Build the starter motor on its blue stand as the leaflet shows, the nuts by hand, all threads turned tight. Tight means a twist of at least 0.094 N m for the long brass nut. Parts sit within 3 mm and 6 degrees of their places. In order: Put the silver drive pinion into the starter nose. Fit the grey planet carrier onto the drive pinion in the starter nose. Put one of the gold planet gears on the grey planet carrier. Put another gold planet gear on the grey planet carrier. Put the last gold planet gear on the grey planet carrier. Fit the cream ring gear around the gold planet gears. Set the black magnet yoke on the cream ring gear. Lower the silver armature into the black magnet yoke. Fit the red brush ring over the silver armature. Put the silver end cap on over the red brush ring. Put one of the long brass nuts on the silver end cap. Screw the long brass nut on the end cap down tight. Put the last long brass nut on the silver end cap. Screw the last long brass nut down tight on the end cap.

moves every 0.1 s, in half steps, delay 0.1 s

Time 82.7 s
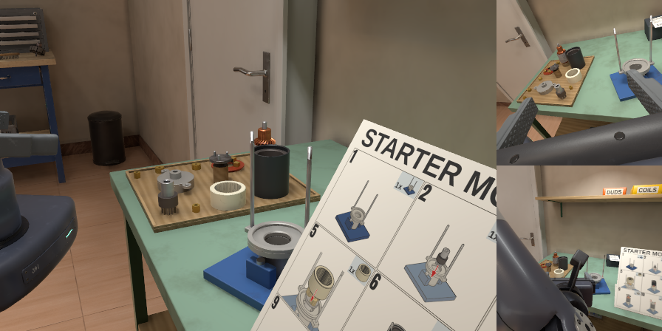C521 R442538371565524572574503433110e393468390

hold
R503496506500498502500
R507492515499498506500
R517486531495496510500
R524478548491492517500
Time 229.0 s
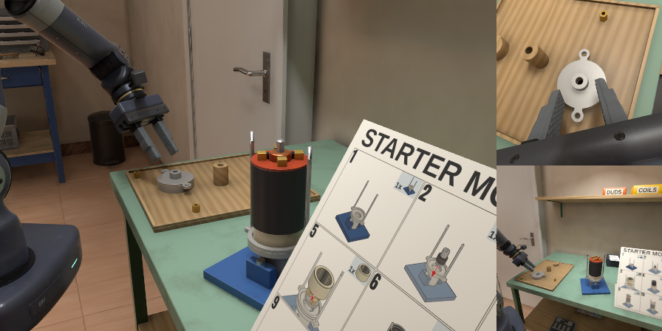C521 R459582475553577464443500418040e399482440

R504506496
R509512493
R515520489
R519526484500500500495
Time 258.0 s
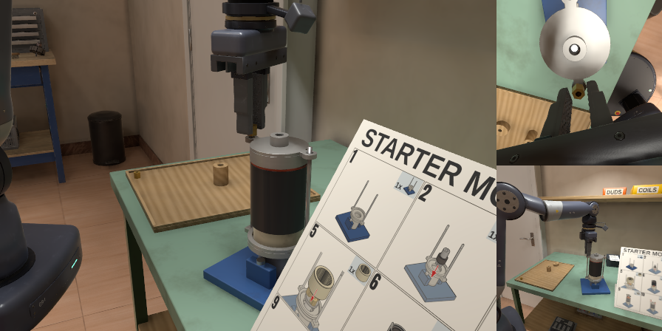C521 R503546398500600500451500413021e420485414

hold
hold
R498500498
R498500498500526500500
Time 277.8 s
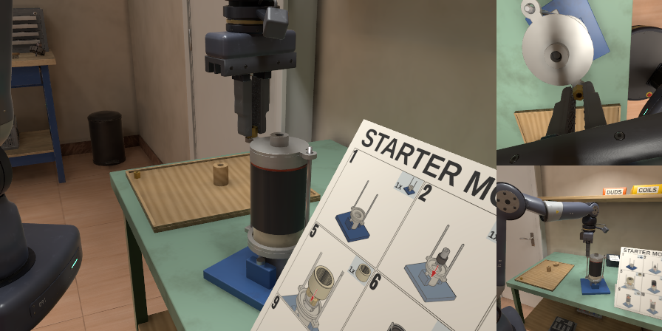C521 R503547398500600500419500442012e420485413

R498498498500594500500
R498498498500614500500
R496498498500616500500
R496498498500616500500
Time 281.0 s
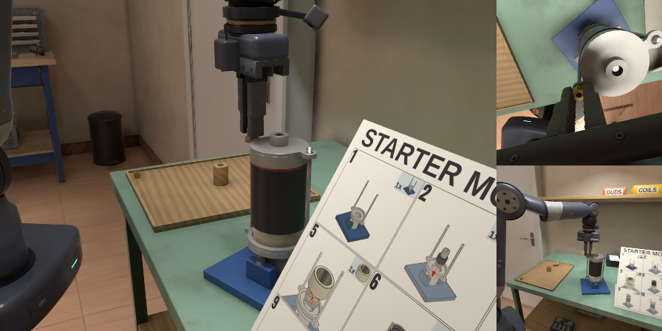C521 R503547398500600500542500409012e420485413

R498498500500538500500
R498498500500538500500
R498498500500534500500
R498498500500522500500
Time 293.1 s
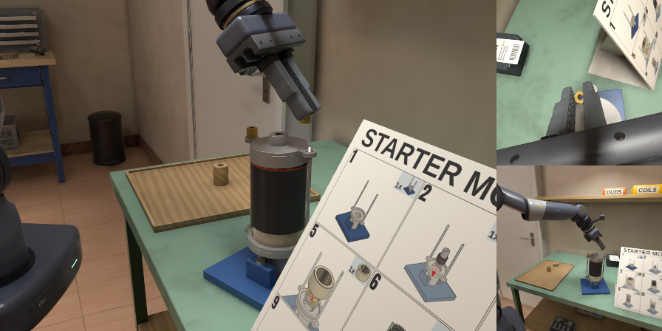C521 R521537384553577464445499417012e407481417

R503522484500504498500
R499518494
R500510500
R498504500
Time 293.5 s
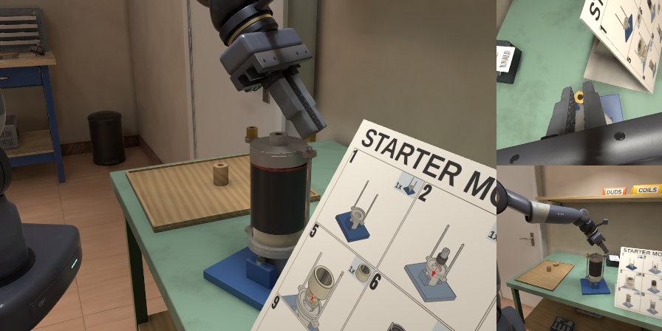C521 R522542381553576462442500418012e409482416

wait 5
R498498500
hold
hold
hold
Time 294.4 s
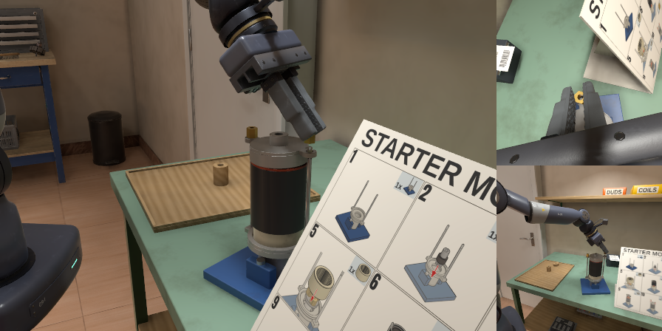C521 R522542381553576463442500418012e409482416

R500502500
R500506500
R500508500
R498510500
R498512500
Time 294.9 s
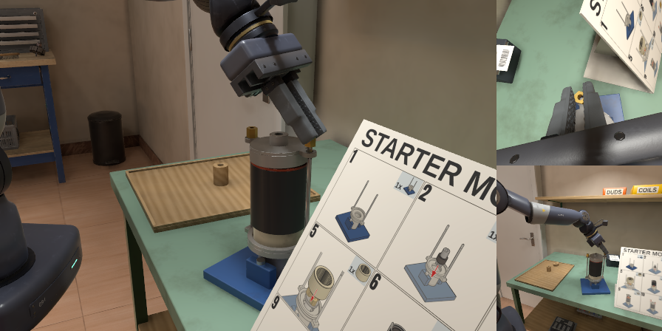C521 R522544381553576463442500418012e410482416

hold
R498498498
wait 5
R498500498500500502510
R498500498500500502509
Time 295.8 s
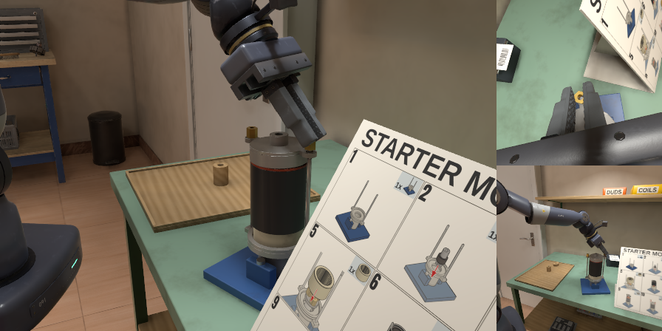C521 R522544381553576463442500418012e410482416

hold
hold
R498498500
R494494503
R490486505
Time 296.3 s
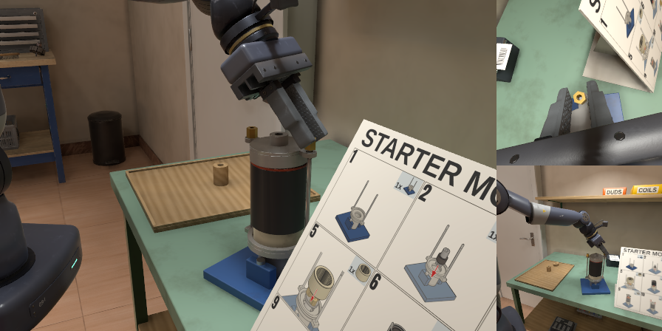C521 R522544381552577463442499418021e410482416

R485478509
R483472512502500502500
R483474512505500508500
R487482509509500513500
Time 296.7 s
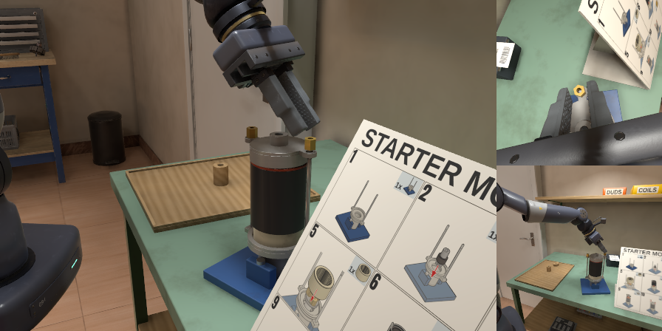C521 R519539383551578463442500418021e407481417

R494490503514500521500
R500500496518500527500
R506506495521500528500
R506506495521500528500
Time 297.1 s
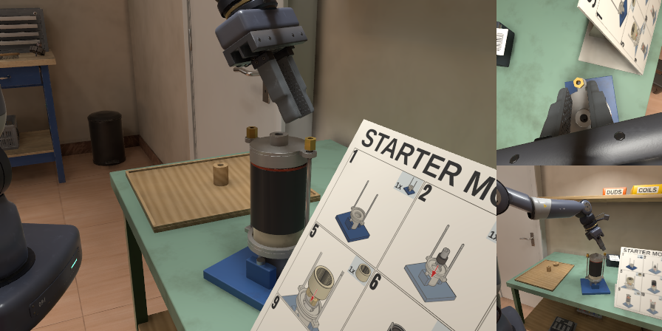C521 R518538384540587471442499418021e412482415

R504504496521500528500
R503504494521502528500
R505506494521502528500
R506506495520500526500
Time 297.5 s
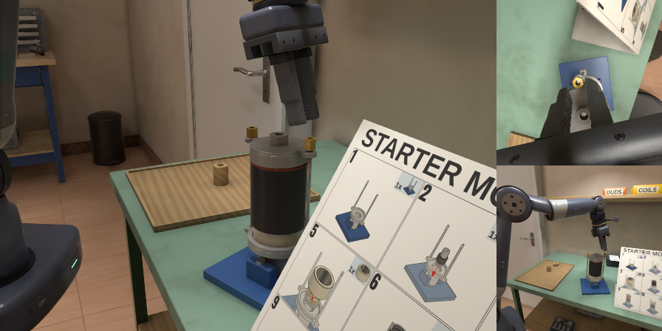C521 R519539383517598487442499419021e430490409

R504510496518500523500
R500516496514500517500
R500520498509500511500
R498518500505500506500
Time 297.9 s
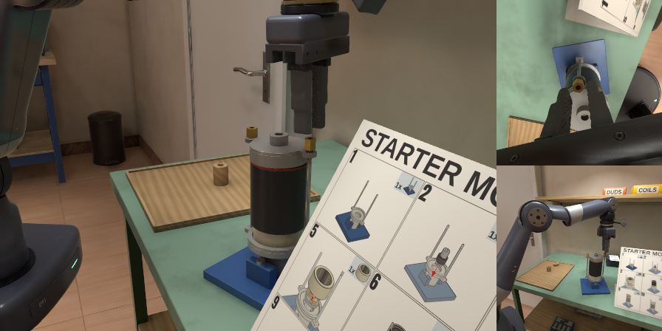C521 R520542382503600498442500419021e438496405

R498516500
R498510500
R498504500
hold
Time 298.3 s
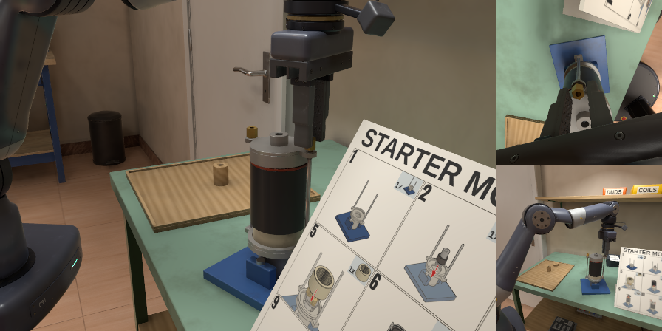C521 R520545382500600500442500419021e440497404

hold
R498498500500500500479
hold
hold
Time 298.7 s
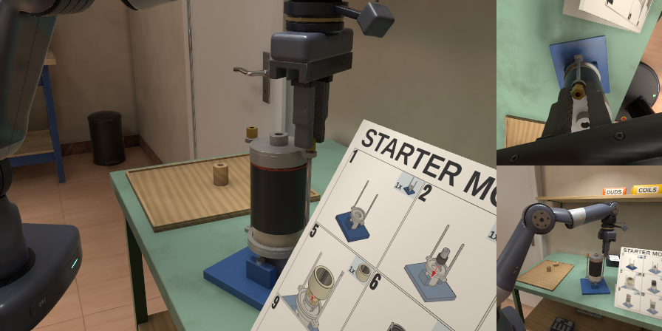C521 R520545382500600500442500419015e440497405

hold
hold
hold
R496500498500526500500
R496500498498572500500
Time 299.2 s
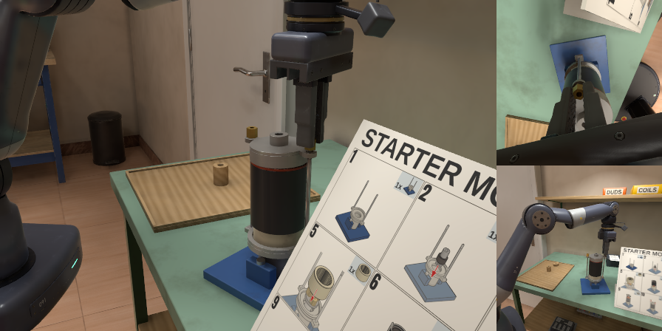C521 R521545382500600500440500420012e440497405

R496500498498606502500
R496500498500616502500
R496500498500618500500
R496500498498616500500
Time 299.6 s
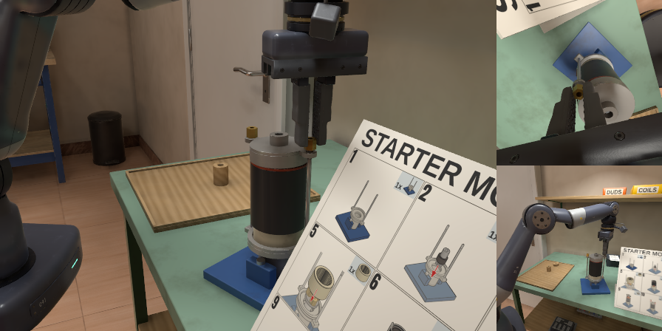C521 R521545382500600500400500494012e440497405

R496500498500618502500
R496500498500618502500
R496500498500618500500
R496500498498618500500
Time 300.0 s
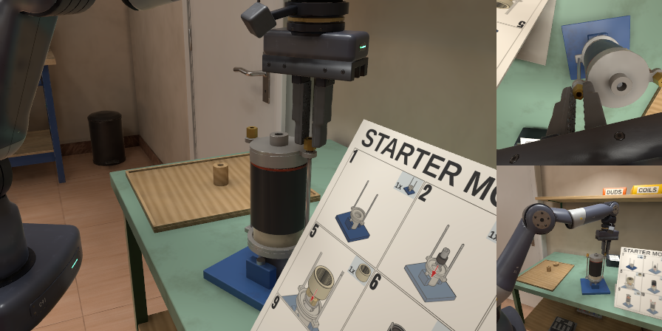C521 R521545382500600500424500565012e440497405

R496500498500616502500
R496500498500616502500
R496500498500618502500
R496500498500620500500
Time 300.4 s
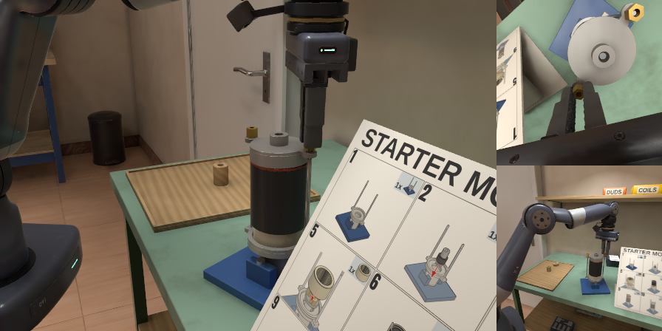C521 R521545382500600500500500600012e440497405

R496500498498616500500
R496500498500618502500
R496500498500616502500
R496500498500618500500
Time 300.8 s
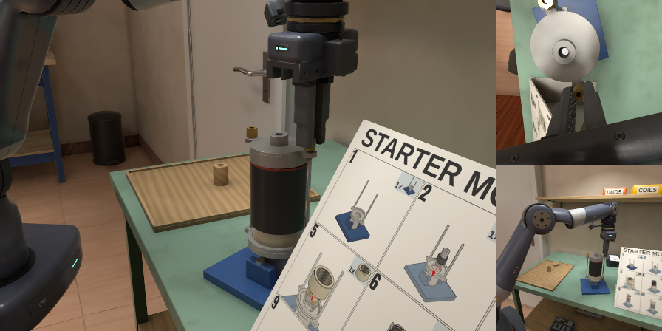C521 R521545382500600500577500564012e440497405

R496500498498618500500
R496500498498618502500
R496500498500616500500
R496500498500616500500
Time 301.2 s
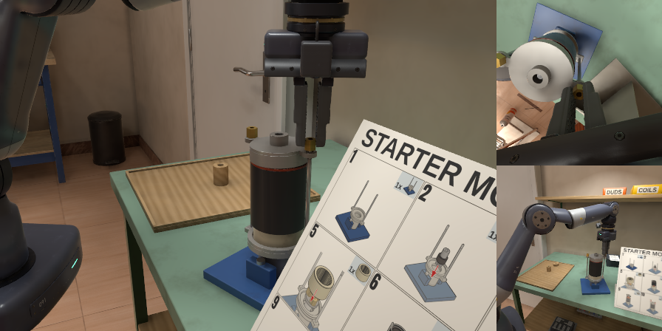C521 R521545382500600500598500482012e440497405

R496500498500616500500
R496500498498618502500
R496500498500616502500
R496500498500618500500
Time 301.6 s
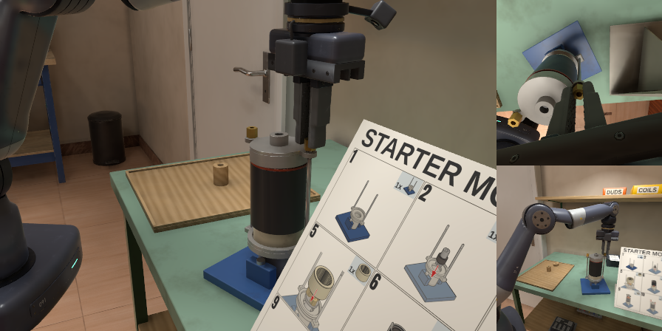C521 R521545382500600500540500409012e440497404

R496500498498592500500
R496500498498544500500
hold
hold
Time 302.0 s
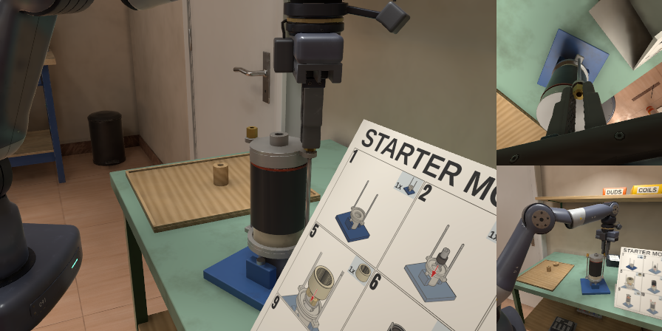C521 R521545382500600500500500400012e440497405

R498498500500500500500
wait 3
R498498498500500500510
R498498498500500500509
hold
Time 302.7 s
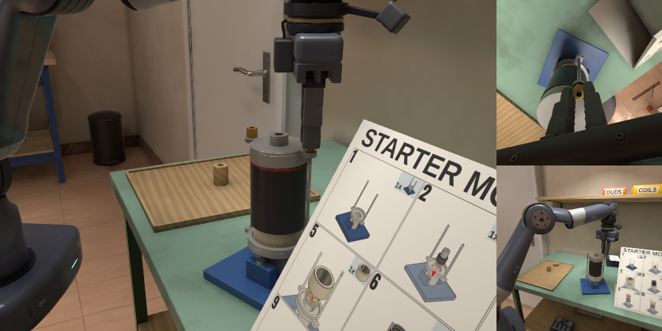C521 R521545382500600500499500400018e440497405

hold
R498498500500496500500
R496500500500460500500
R496500500500414500500
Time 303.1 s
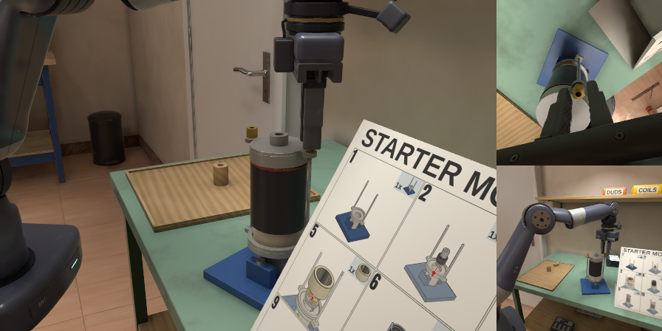C521 R520546382500600500511500401021e440497405

R498500500500390500500
R498500500500386500500
R498500500500382500500
R498498498502384500500
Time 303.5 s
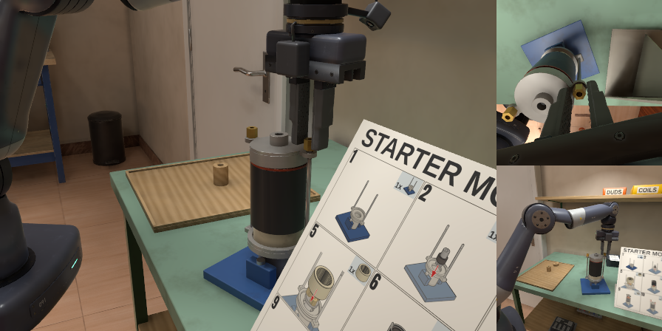C521 R520546382500600499575500434021e440497405

R498498498502384500500
R498498500500384500500
R498498500500384500500
R498498500500384500500
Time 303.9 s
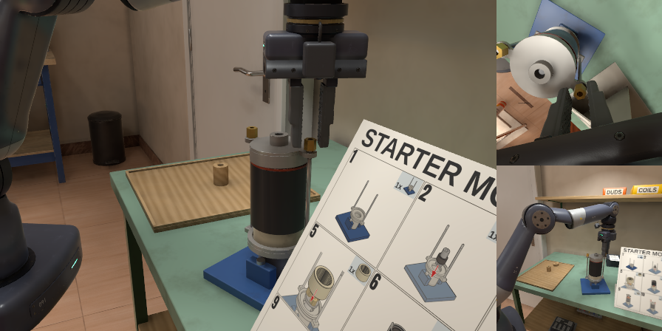C521 R520546382500600500596500526021e440497405

R498498500500384500500
R498498500500384500500
R498500500500384500500
R498500500502384500500
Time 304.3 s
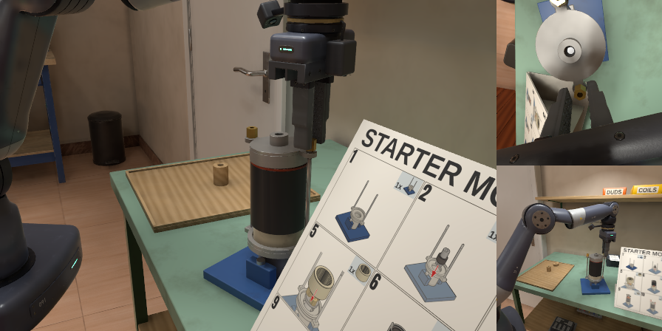C521 R520546382500600499543501590021e440497405

R498498500502382500500
R498498498500382500500
R498498498500384500500
R498498500500386500500
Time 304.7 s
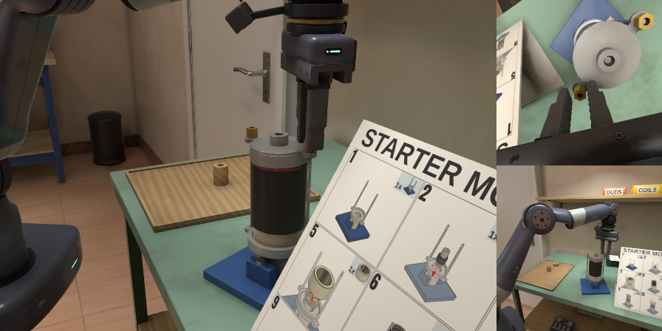C521 R520546382500600500458500591021e440497404

R498498500500384500500
R498498500500384500500
R498500500500384500500
R498500500502384500500
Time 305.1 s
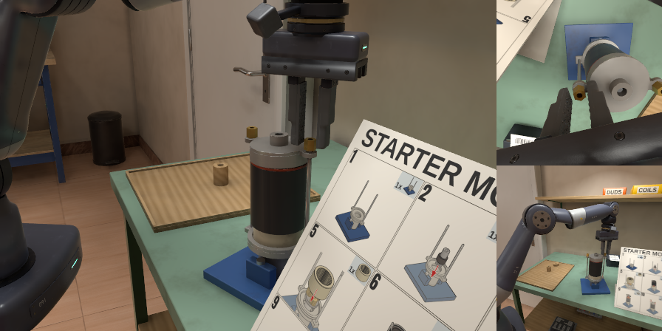C521 R521546382500600499403500526021e440497405

R496498500502384500500
R498498498500386500500
R498498500500424498500
R498498500500468500479
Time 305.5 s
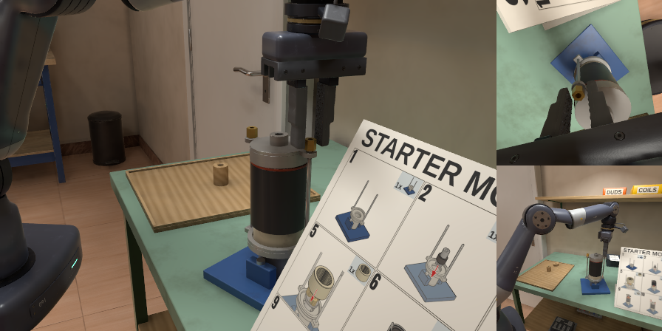C521 R521546382500600500412500453021e440497405

R498498500500494500500
R498500500
hold
R496500498500504500500
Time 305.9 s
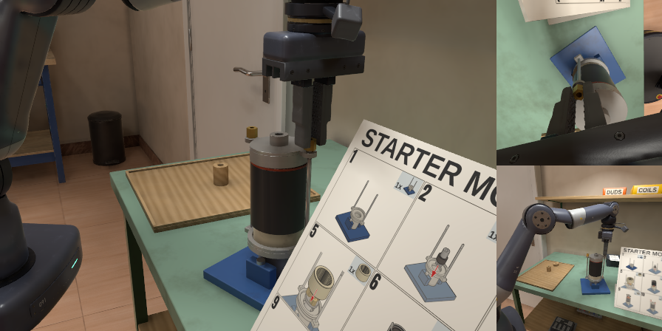C521 R521546382500600500413500450012e440497405

R496500498500540500500
R496500498500586500500
R496500498500610500500
R496500498500616500500
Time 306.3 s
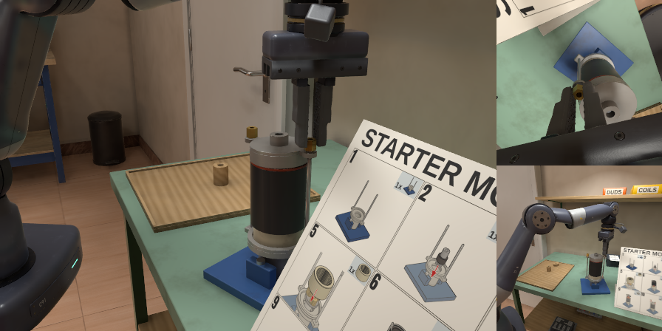C521 R521546382500600500401500489012e440497405

R496500498500616500500
R496500498500616500500
R496500498500618500500
R496500498500620502500
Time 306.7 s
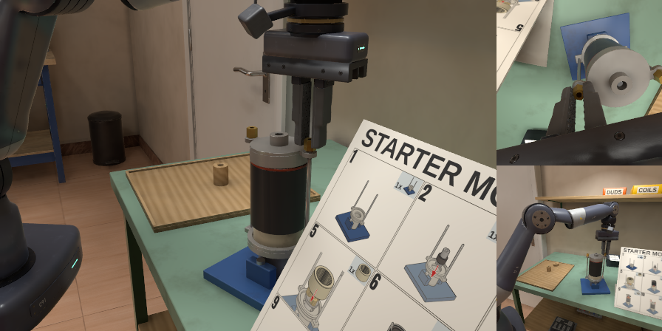C521 R521546382500600500427500568012e440497405

R496500498500618502500
R496500498498616500500
R496500498498618500500
R496500498500618502500
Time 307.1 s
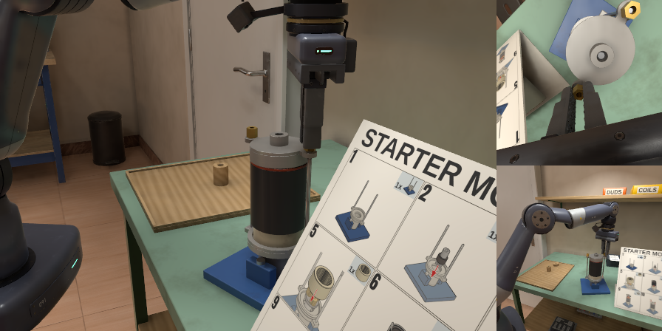C521 R521546382500600500516500599012e440497405

R496500498500618502500
R496500498500618500500
R496500498498618500500
R496500498498616502500
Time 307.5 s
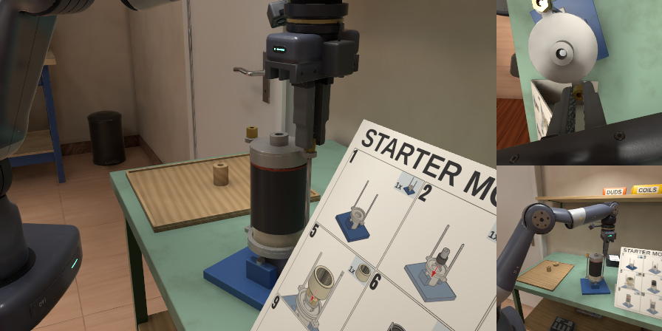C521 R521546382500600500579500561012e440497405

R496500498500618500500
R496500498500618500500
R496500498500616500500
R496500498500616502500
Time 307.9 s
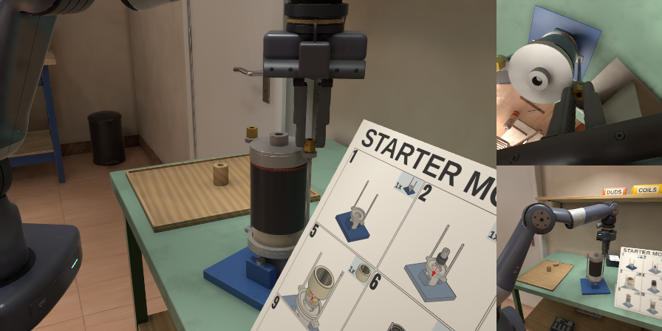C521 R521546382500600500595500469012e440497405

R496500498500620502500
R496500498498616500500
R496500498498576500500
R496500498500532500500
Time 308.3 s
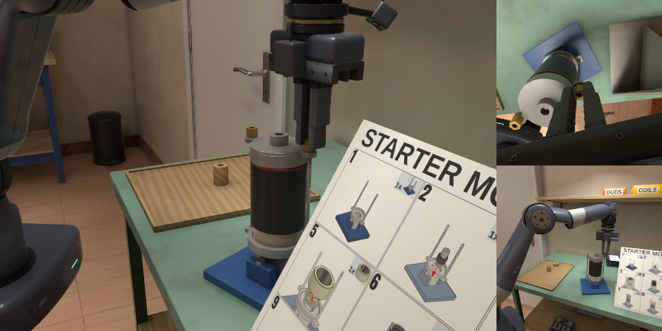C521 R521546382500600500550500414012e440497405

hold
hold
R498498500
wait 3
R498498500500500500510
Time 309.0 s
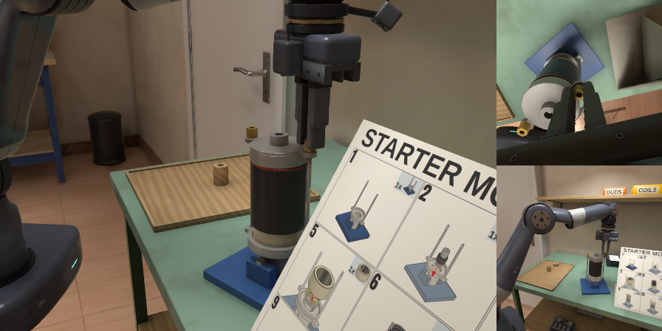C521 R521546382500600500544500410012e440497405

R498498498500500500509
hold
hold
R496500500500490500500
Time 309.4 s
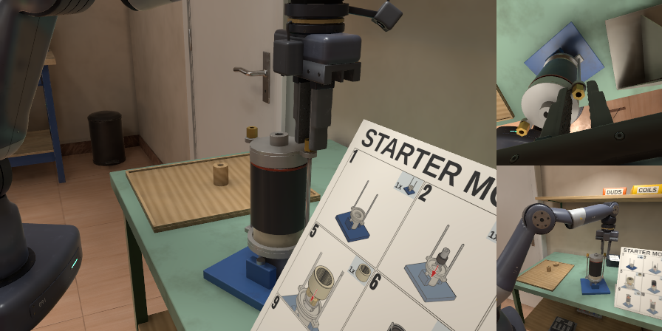C521 R521546382500600500544500410021e440497405

R496500500500448500500
R498500500500404500500
R498500498500386500500
R498498498500386500500
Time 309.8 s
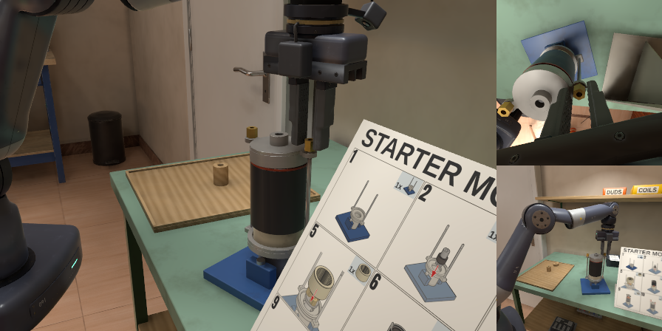C521 R520546382500600500587500450021e440497405

R498498500500384500500
R498498500500382500500
R498500500502384500500
R498498500502384500500
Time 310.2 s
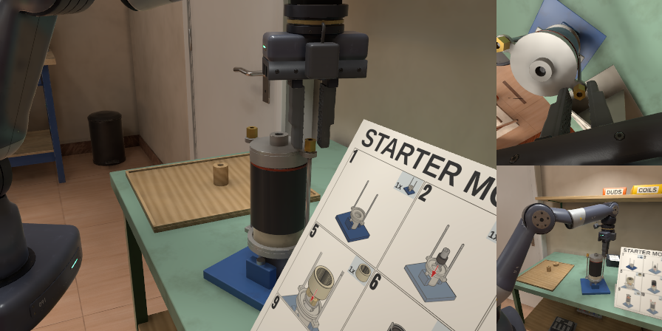C521 R520546382500600500597500524021e440497405

R498498500500382500500
R496498500500384500500
R496500500500384500500
R498498498500384500500
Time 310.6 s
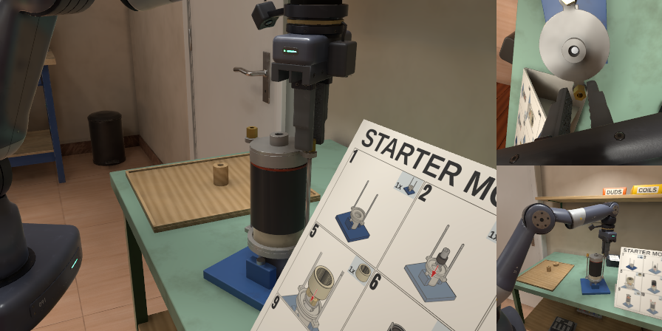C521 R520546382500600500534500594021e440497405

R498498500500384500500
R498500500500384500500
R498498500500384500500
R498498500500384500500
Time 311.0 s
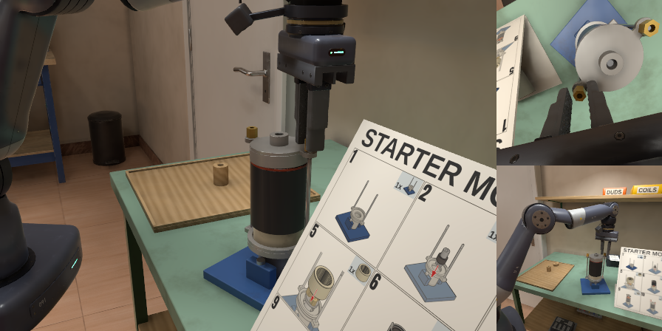C521 R520546382500600500460500592021e440497405

R498498500502384500500
R498498500502386500500
R498500498500384500500
R498500498500384500500
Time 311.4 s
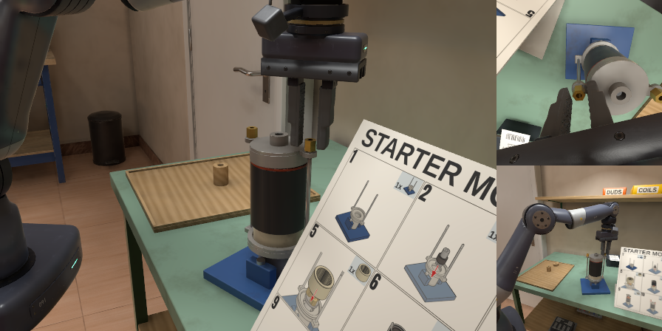C521 R520546382500600500402500518021e440497405

R498498500500382500500
R498498500500384498500
R498498500502384498500
R498498500502394500500
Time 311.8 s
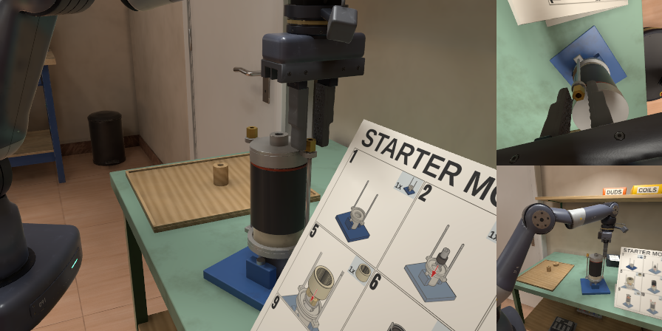C521 R520546382500600500417500444021e440497405

R498500500500438500500
R498498500500480500479
hold
hold
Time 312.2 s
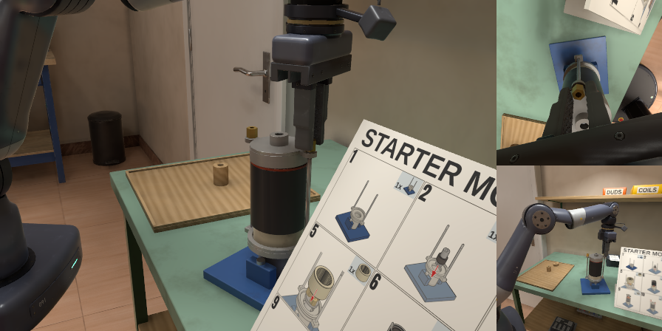C521 R521546382500600500444500417013e440497405

hold
R498500498500512500500
R498500498498554500500
R498500498498594500500
